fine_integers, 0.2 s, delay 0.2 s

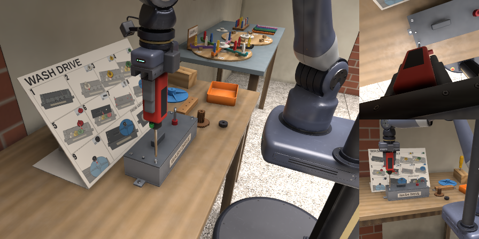R 395 412 236, 1 0 -100, 0 -100 0, 42. Base. Camera 154 855 493, 33 -79 -51, -91 -41 4
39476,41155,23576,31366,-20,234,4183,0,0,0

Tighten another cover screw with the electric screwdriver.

39481,41162,22404,31375,-21,252,3175,-2,1,-4
